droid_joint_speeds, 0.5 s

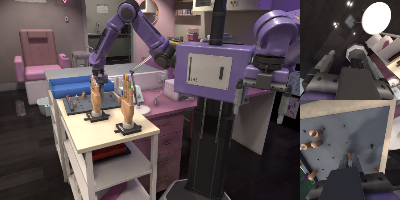R joints 153 24 -68 116 41 -42 38, 199 -608 45, 0 0 -100, -86 51 0, 16. L joints 152 36 34 96 -16 -95 60, 504 247 245, 0 0 -100, 0 -100 0, 94. Torso joints 734. Base. Camera 1115 268 475, -81 -47 -35, -51 86 2

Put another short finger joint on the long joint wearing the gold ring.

[0.08, -0.60, 0.10, 0.08, 0.07, -0.52, 0.53, 1.00, 0.00, 0.00, 0.00, 0.00, 0.00, 0.00, 0.00, 0.00, 0.000, 0.000, 0.000, 0.000]
